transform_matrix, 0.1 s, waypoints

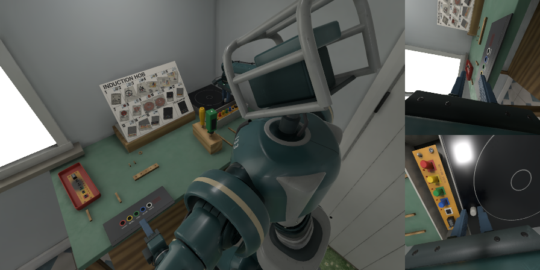R 550 -510 827, 1 1 -100, 99 -17 1, 24. L 302 304 808, 98 -16 -14, -14 3 -99, 30. Base. Camera -58 385 1488, 50 -55 -67, -76 -65 -3
right matrix: 0.168 0.986 0.009 0.550 0.986 -0.169 0.008 -0.510 0.009 0.008 -1.000 0.827; gripper: 0.024
left matrix: -0.167 -0.141 0.976 0.302 -0.986 0.027 -0.165 0.304 -0.003 -0.990 -0.143 0.808; gripper: 0.030
base: 0.000 0.000 0.000

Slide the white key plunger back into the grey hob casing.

right matrix: 0.174 0.985 0.012 0.550 0.985 -0.174 0.011 -0.510 0.013 0.010 -1.000 0.827; gripper: 0.000
left matrix: -0.167 -0.136 0.977 0.303 -0.986 0.020 -0.166 0.303 0.003 -0.991 -0.137 0.808
base: 0.000 -0.001 -0.001
